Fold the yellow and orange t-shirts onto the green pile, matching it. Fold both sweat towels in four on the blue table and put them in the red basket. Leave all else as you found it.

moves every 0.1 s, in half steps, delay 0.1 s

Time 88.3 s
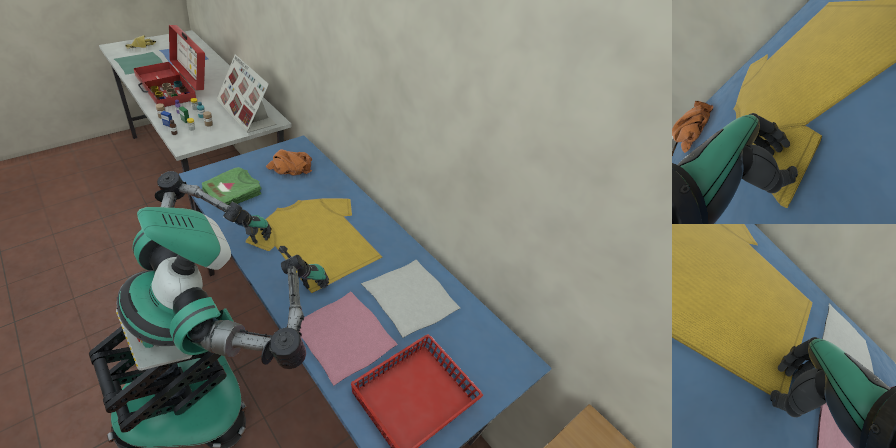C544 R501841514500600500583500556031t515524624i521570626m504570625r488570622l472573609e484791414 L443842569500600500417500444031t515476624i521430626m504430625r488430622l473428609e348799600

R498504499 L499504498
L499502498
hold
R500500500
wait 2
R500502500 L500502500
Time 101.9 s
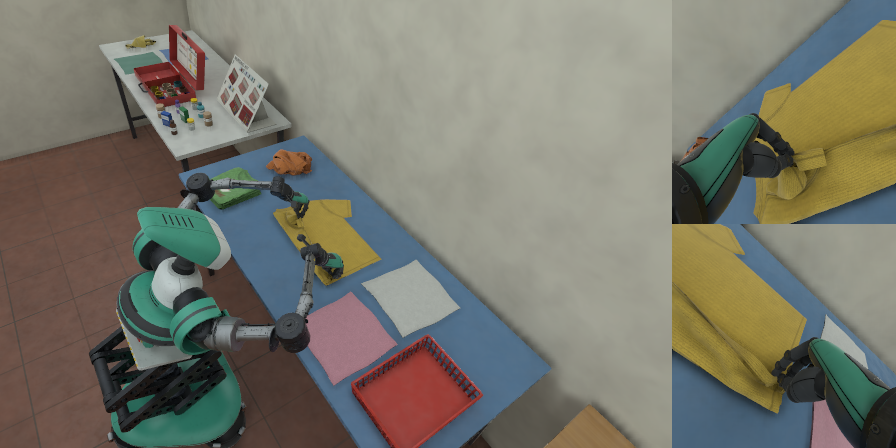C544 R519837525500600499583501556000t516551620i528553624m504555625r488550622l472552609e486790427 L486830598499600500417499444000t515459625i522448626m508448626r488453622l473452609e381795595

R511508507 L525528517
R509508506 L521526514
R509508506 L519526513
R507510504 L517528513e514506495
R505510503e501498504 L514526510e509504496
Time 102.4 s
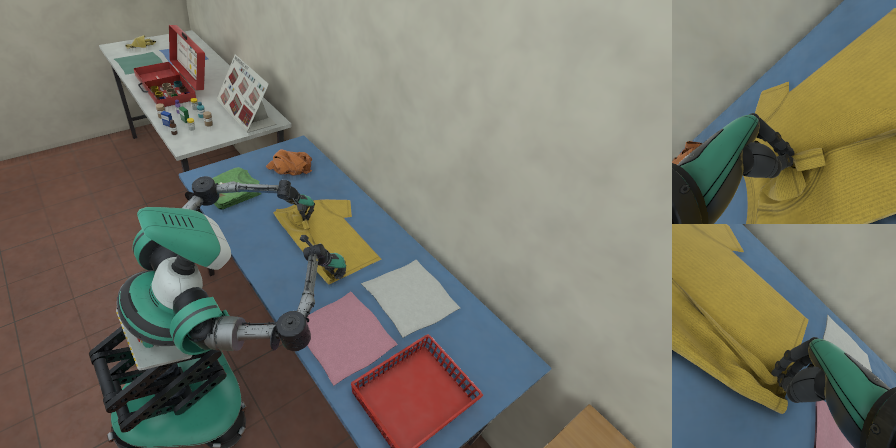C544 R521839527500600499583501556000t516551620i528553624m504555625r488550622l472552609e487792429 L490837601499600500417499444000t515459625i522448626m508448626r488453622l473452609e385798593

R504506501 L509514504
hold
hold
hold
hold
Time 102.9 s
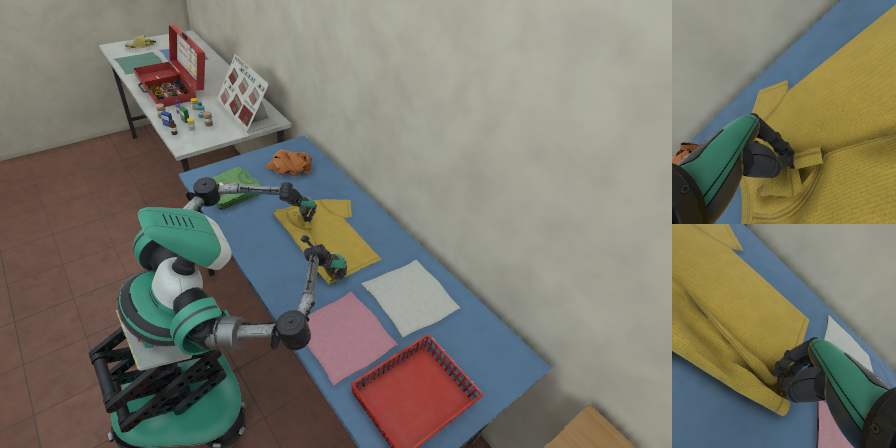C544 R521840527500600499583501556000t516551620i528553624m504555625r488550622l472552609e487791429 L492839602499600500417500444000t515459625i522448626m508448626r488453622l473452609e386798593

hold
R505500503t503522486i492485493m501490495r500501500l500501500 L505500505t505462479i497522490m497511494r500499500l499498500
R511500507t501506496i493494497m500499498r499509501l499507501 L512500509t503481490i498508495m496501497r499492500l498492501
R514500510t500483503i496509500m500510500r500514500l499512501 L518502511t501506498i499489500m498489499r499482500l498481501
R514500510t501473504i499514500m500513500r500515500l500514500 L518500511t501518500i499487499m498482500r500480500l500480500
R516498510t502471504i498514500m501513500r501508499 L517498513t501521501i500483499m499484500l501487499
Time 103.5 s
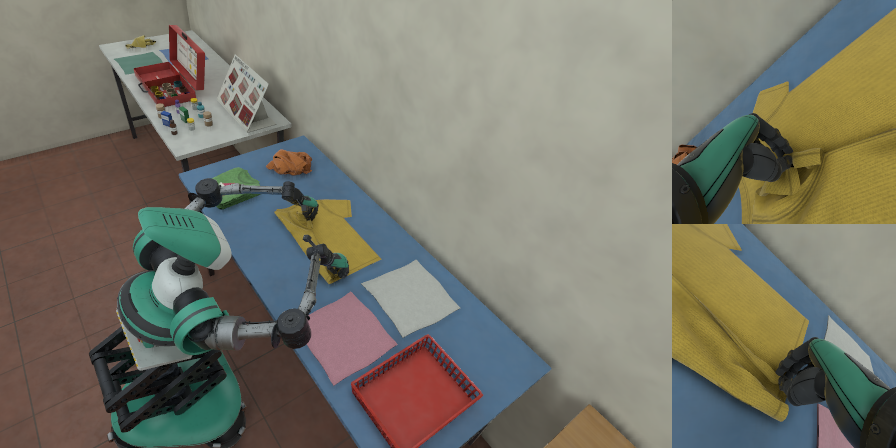C544 R524840529500600499583501556011t515537623i522562625m504564625r487563622l472564610e487791431 L495839604499600500417499444010t515464623i521440626m505437625r487436622l471434610e389799591

R515498512t500485502i499509501m500506500r500507500l501507499 L519498513t500514501i500489500m499492500r501493500l501493499
R517498513t500496501i500502501r500505500l501506500 L521498514t500504500i500495500l501497499
R517498513 L523498514
R518496511i500499500l500502500 L523496514m500501500
R518494511t500501500 L521496514
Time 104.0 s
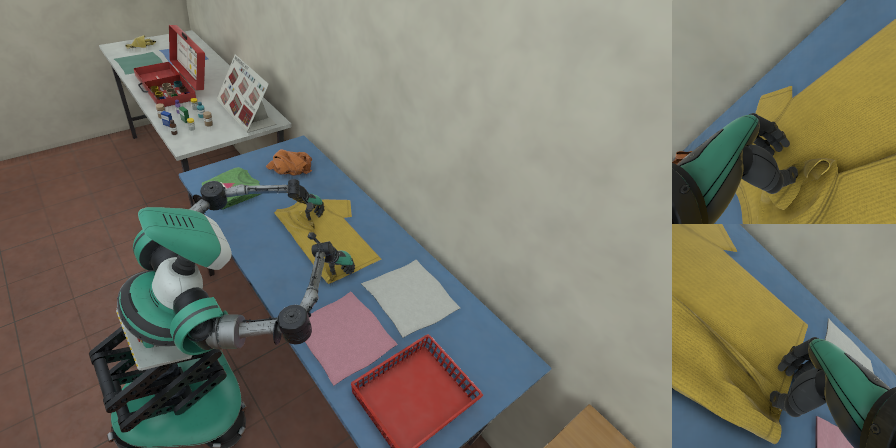C544 R528840532500600499583501556032t515523625i521570626m504570625r488571622l473572610e487792436 L500839608499600500417499444032t515477624i521430625m504430625r488430622l472428609e395799588

R518490511 L519494513
R516486510 L518490511
R512480509 L516480510
R511476507 L512472509
R507474506 L509468506
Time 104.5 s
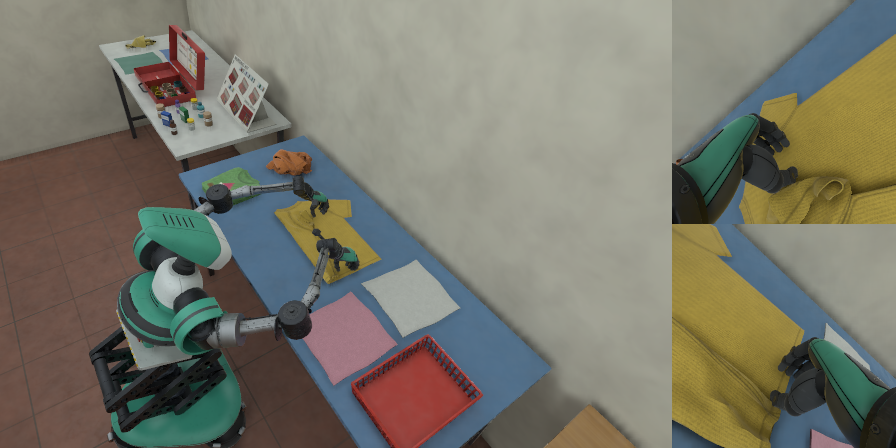C544 R532836535500600499583501556032t515523625i521570626m504570625r488571622l472572609e487792439 L505836611499600500417499444032t515477624i521430625m504430625r488430622l472428609e401799583

R503474503 L506468502
R502476501e497486505 L502470501
R500476500 L500472500
R500476500 L498474499
R500480500 L498476499498500499500
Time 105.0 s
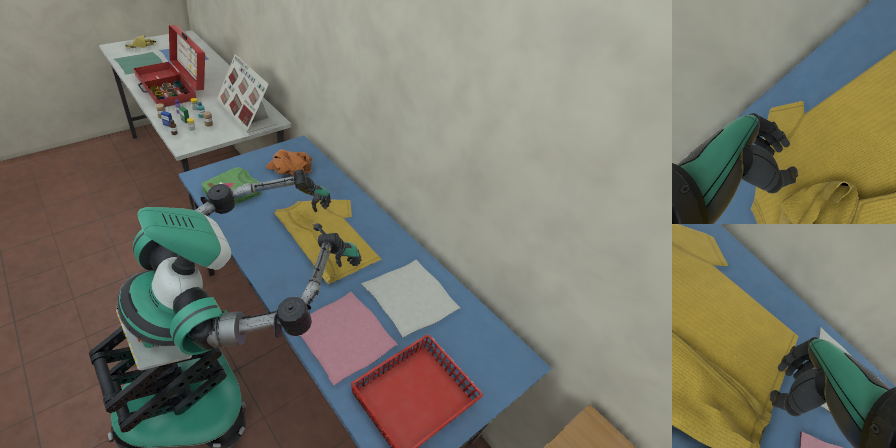C544 R533830535500600499583500556032t515523625i521570626m504570625r488571622l472572609e486789440 L505828612499600501417500444032t515477624i521430625m504430625r488430622l472428609e403795581

R500482500 L499478498
R500480500 L499478498
R498478499 L495476497
R498480499 L495476497
R500488500
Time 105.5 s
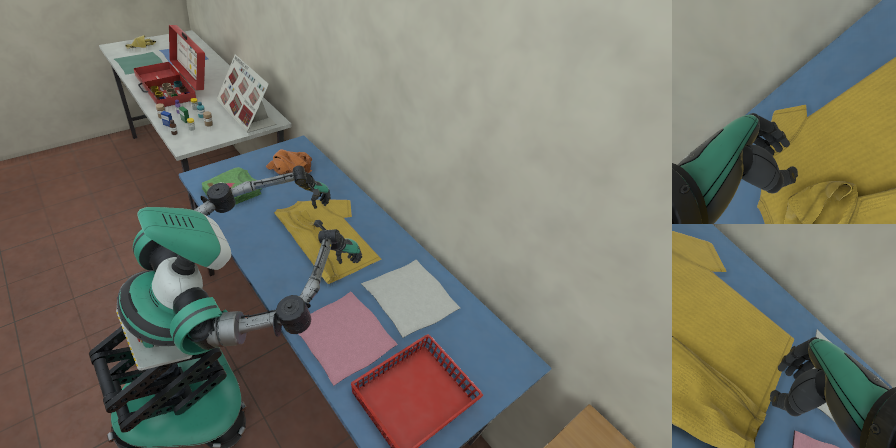C544 R533825535500600499583500556032t515524625i521570626m504570625r488571622l472572609e486787441 L505822611500600500417500444032t515477624i521430625m504430625r488430622l472428609e403793580

hold
L500500500
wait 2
R498498499
R498498499 L498498499
R498498499 L499498498
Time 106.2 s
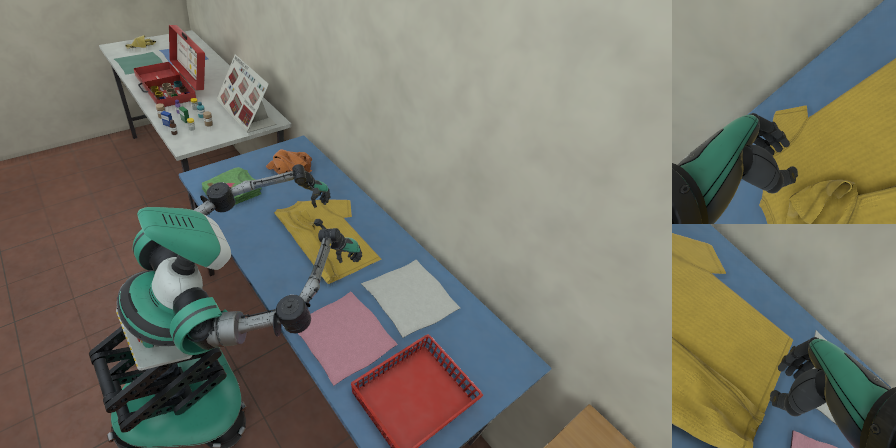C544 R533825535500600499583501556032t515524625i521570626m504570625r488571622l472572609e486787441 L505822611500600500417499444032t515477624i521430625m504430625r488430622l472428609e403793580

hold
hold
hold
L489498495
L478498490e469492525
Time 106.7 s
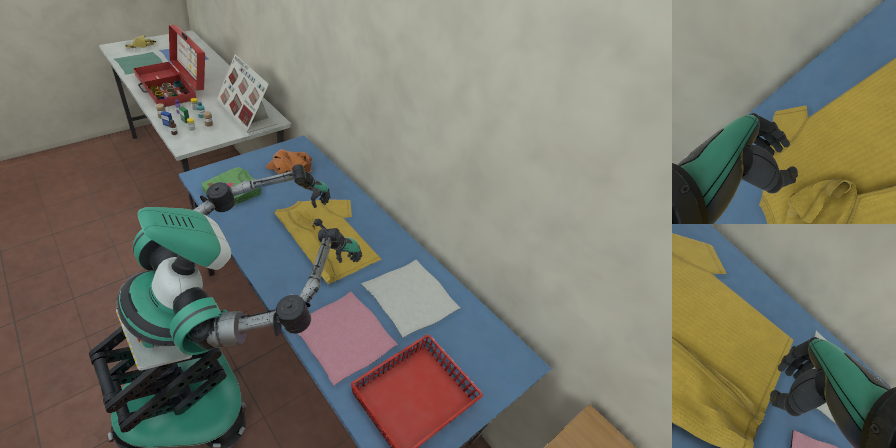C544 R533825535500600499583501556032t515524625i521570626m504570625r488571622l472572609e486787441 L503822610500600500417500444032t515477624i521430625m504430625r488430622l472428609e402793581

R498498499 L470500488
L471502486
L473504487
L473504487
L473504487
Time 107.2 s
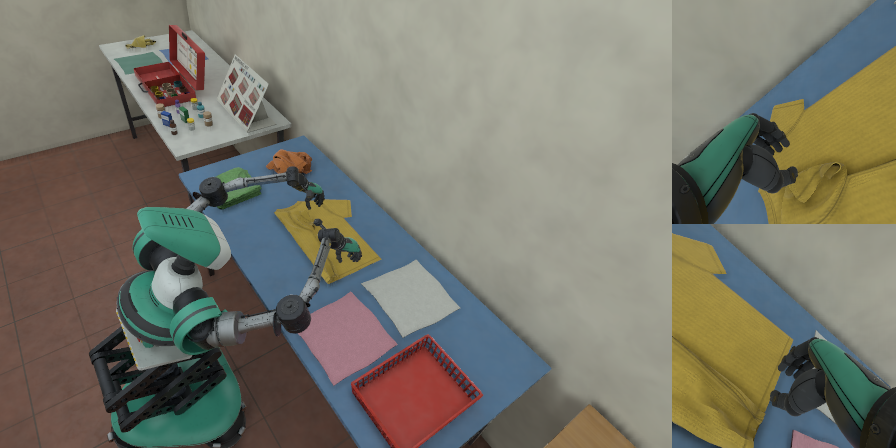C544 R533825535500600499583501556032t515524625i521570626m504570625r488571622l472572609e486787441 L497823607500600500417500444032t515477624i521430625m504430625r488430622l472428609e393792588

L471504486
L471506486
L471508486
L471510486
L471510486
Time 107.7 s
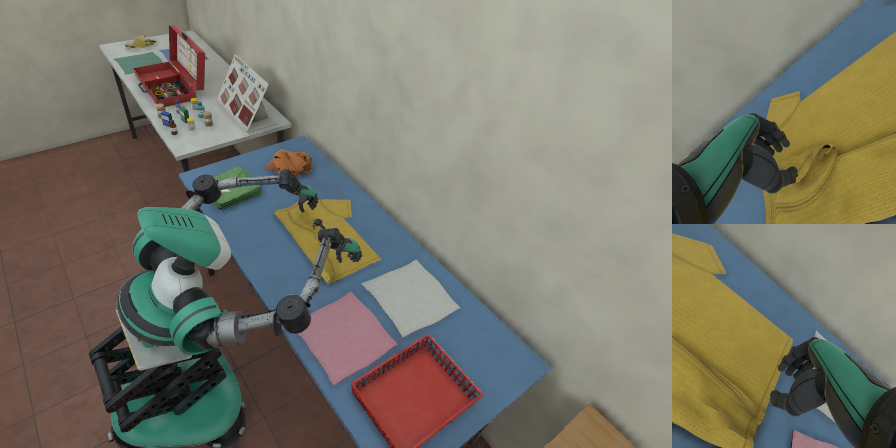C544 R533825535500600499583501556032t515524625i521570626m504570625r488571622l472572609e486787441 L490825603500600500417500444032t515477624i521430625m504430625r488430622l472428609e385794592

L469510484
L465512483
L463514482e461500515
L463518484
L467520485
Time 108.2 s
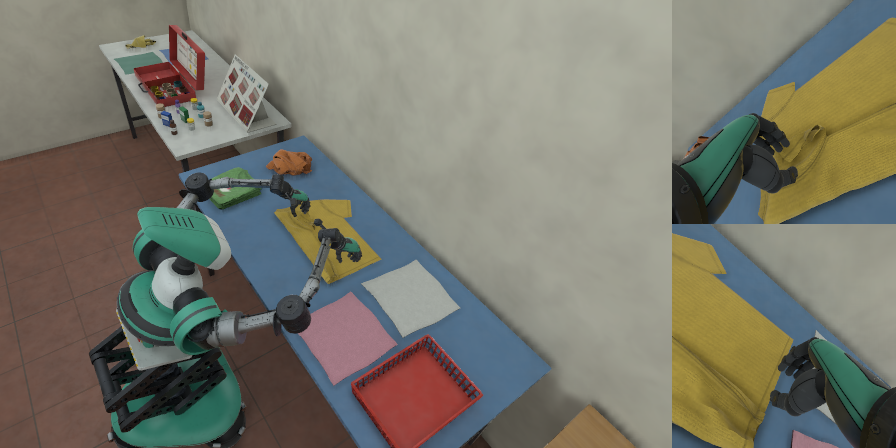C544 R533825535500600499583501556032t515524625i521570626m504570625r488571622l472572609e486787441 L481829599500600500417500444032t515477624i521430625m504430625r488430622l472428609e376795596

L473526487
L484532492
L495538497
L501534502
L509526506
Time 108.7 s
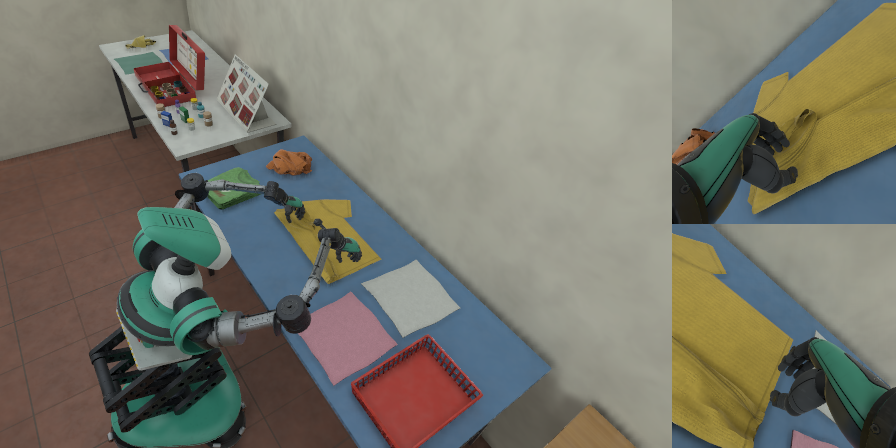C544 R533825535500600499583501556032t515524625i521570626m504570625r488571622l472572609e486787441 L478837598500600500417499444032t515477624i521430625m504430625r488430622l472428609e373798598

L519516513
L528508520
L537502524
L541500525e537496487
L539500525
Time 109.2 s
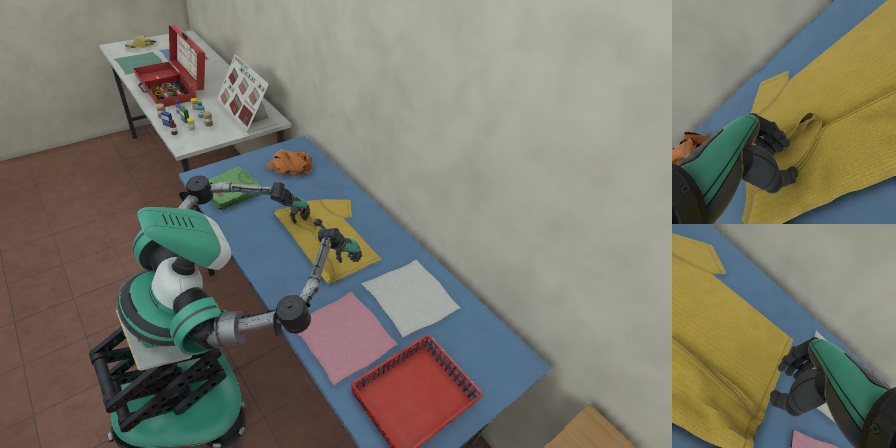C544 R533825535500600499583500556032t515524625i521570626m504570625r488571622l472572609e486787441 L485840603499600499417499444032t515477624i521430625m504430625r488430622l472428609e380799596

L535500524
L533500523
L531502523
L531502523
L532500521
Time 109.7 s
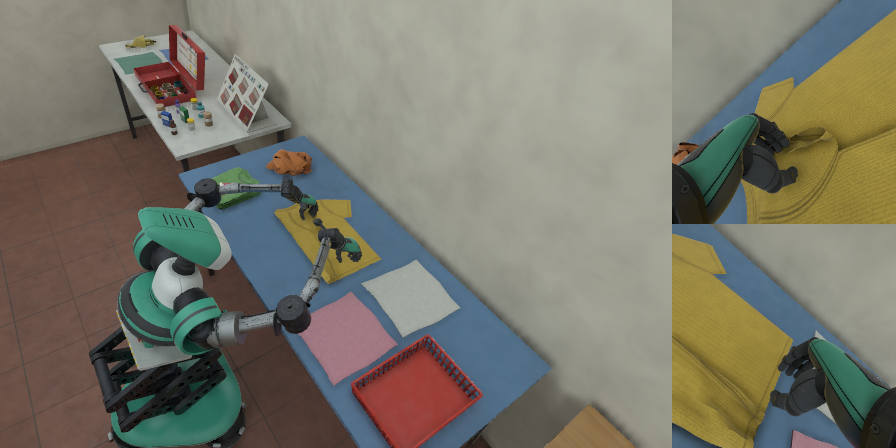C544 R533825535500600499583500556032t515524625i521570626m504570625r488571622l472572609e486788441 L494840609499600499417499444032t515477624i521430625m504430625r488430622l472428609e388800592

L530498518
L528498518
L526494517
L526488519
L521480514
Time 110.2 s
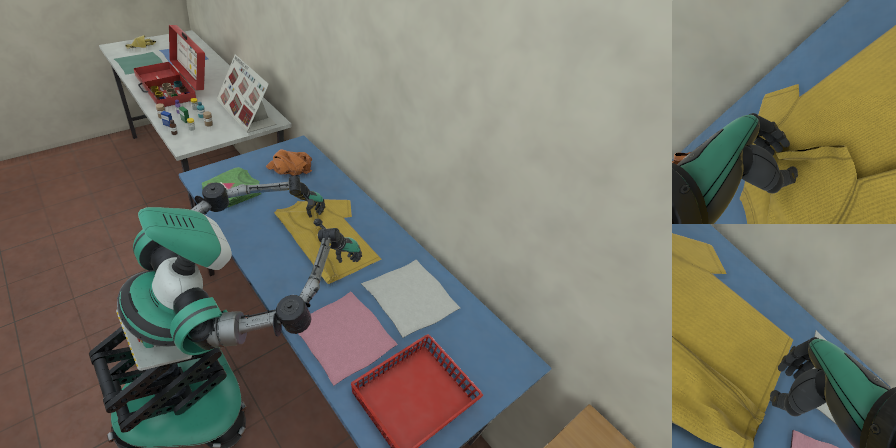C544 R533825535500600499583500556032t515524625i521570626m504570625r488571622l472572609e486788441 L501839614499600499417499444032t515477624i521430625m504430625r488430622l472428609e397800586

L515476506
L508474500
L503474497
L501472496
L503470497
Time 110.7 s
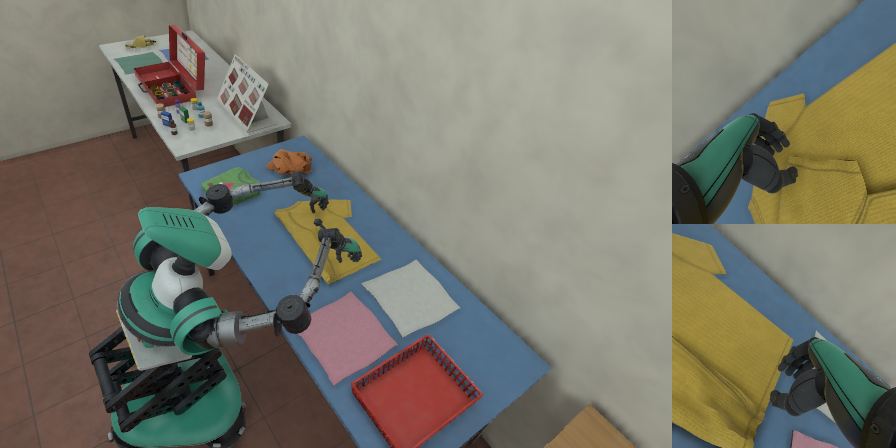C544 R533825535500600499583501556032t515524625i521570626m504570625r488571622l472572609e486788441 L503833614499600500417499444032t515477624i521430625m504430625r488430622l472428609e401798583

L503466495e507478487
L502466494
L501476498
hold
L500500500
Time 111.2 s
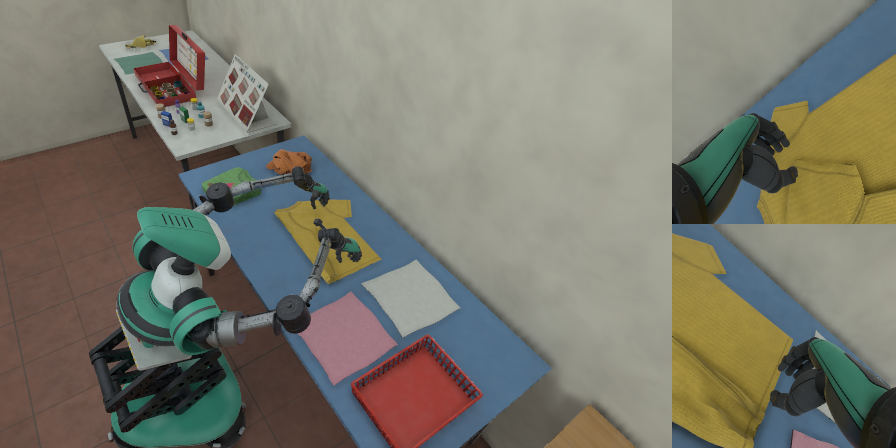C544 R532825535500600499583501556032t515524625i521570626m504570625r488571622l472572609e486787441 L504827613500600500417499444032t515477624i521430625m504430625r488430622l472428609e403794581

hold
hold
hold
B502500500
B507499500
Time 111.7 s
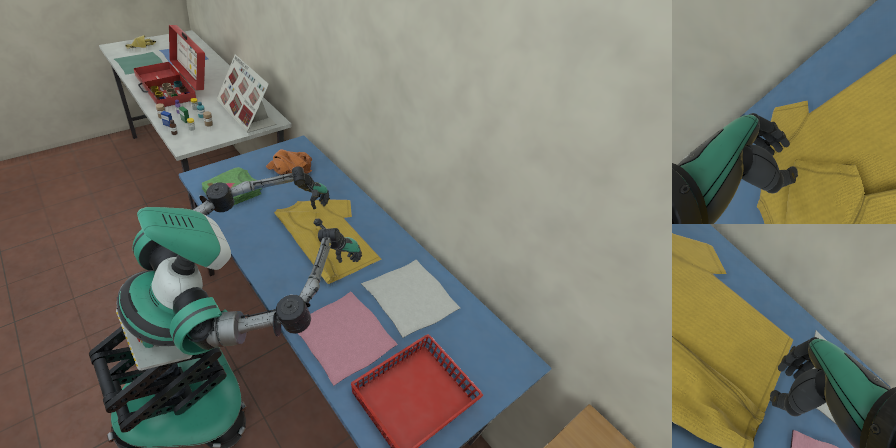C544 R533825535500600499583500556032t515524625i521570626m504570625r488571622l472572609e486787441 L504827614500600500417500444032t515477624i521430625m504430625r488430622l472428609e402794581

B512499500
B517499500
B521498500
B524498501
B527498501
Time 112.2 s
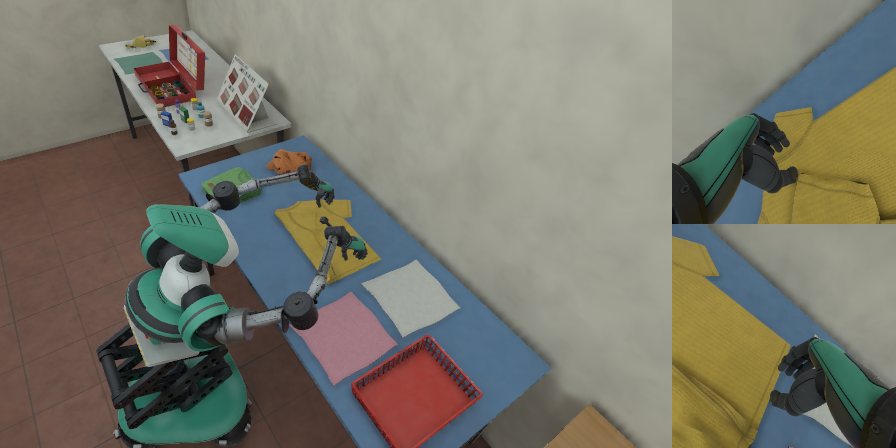C544 R540825540500600499583500556032t515524625i521570626m504570625r488571622l472572609e494787446 L512827618500600500417500444032t515477624i521430625m504430625r488430622l472428609e410794586

B530498501
B532497501
B532497501
B532497500
B531497500
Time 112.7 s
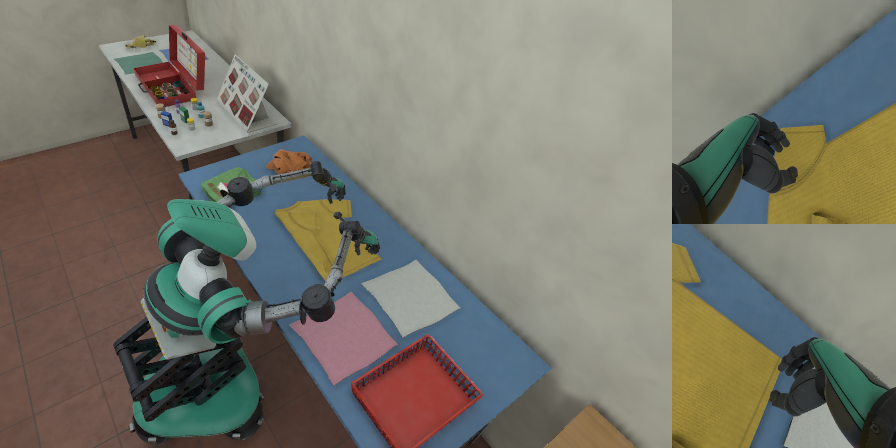C544 R554825548500600499583501556032t515524625i521570626m504570625r488571622l472572609e508787454 L525827626499600500417499444032t515477624i521430625m504430625r488430622l472428609e424794594

B529498500
B526498501
B523498501
B519498501
B514499500
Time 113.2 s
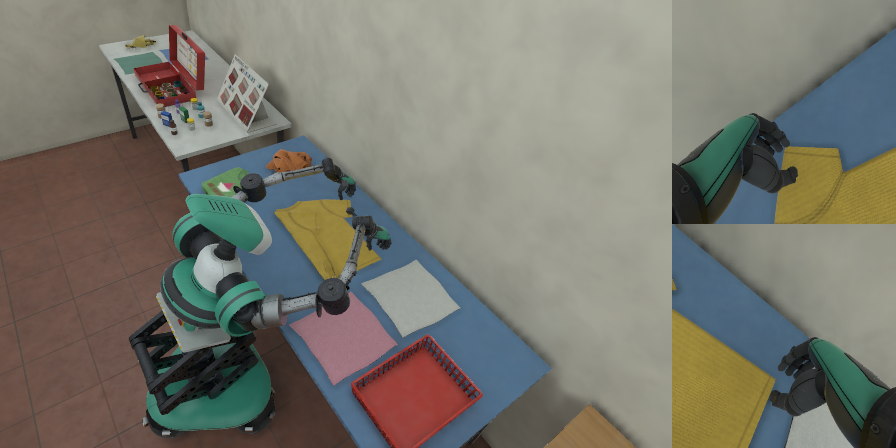C544 R566825555500600499583501556032t515524625i521570626m504570625r488571622l472572609e519787460 L537827633499600500417499444032t515477624i521430625m504430625r488430622l472428609e435794600

B509499500
hold
hold
hold
R498506499t500502500i500498500r500498500l500498500 L498506499r500502500l500502500
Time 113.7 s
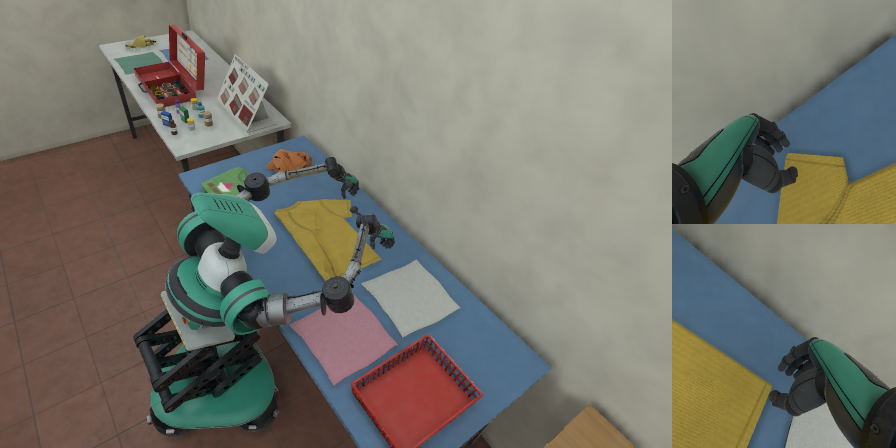C544 R567825556500600499583500556032t515524625i521570626m504570625r488571622l472572609e521787461 L538827634500600500417500444032t515477624i521430625m504430625r488430622l472428609e437794601

R498518499t500507499i500496499m500499500 L499516502t500492499i500504500m500501500
R496526499t500502500i500498500m500498500 L501522504t500498500i500502500
R496524499m500498500 L501520502t500494499i500503500m500502500
R496526499 L499522502t501486496i500507498m500505499
R497528497 L499526502t500502500i501500500m500501500
